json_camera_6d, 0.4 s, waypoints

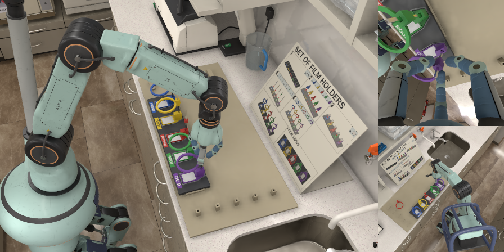R 43 90 1226, -9 69 72, 72 55 -43, 23, tips 0 -21 147, 16 9 146, -17 10 146. Base. Camera 1086, -1 -68 -74
{"arm": {"position": [0.043, 0.090, 1.226], "rotation": [0.686, -0.482, 0.544, 0.722, 0.545, -0.427], "gripper": 0.023, "thumb": [0.000, -0.021, 0.147], "index": [0.016, 0.009, 0.146], "middle": [-0.017, 0.010, 0.146]}, "base": [0.000, 0.000, 0.000]}

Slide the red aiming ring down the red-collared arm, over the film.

{"arm": {"position": [0.043, 0.078, 1.214], "rotation": [0.686, -0.483, 0.544, 0.722, 0.545, -0.427], "gripper": 0.031, "thumb": [0.000, -0.024, 0.147], "index": [0.021, 0.012, 0.146], "middle": [-0.020, 0.012, 0.146]}, "base": [0.000, 0.000, 0.000]}
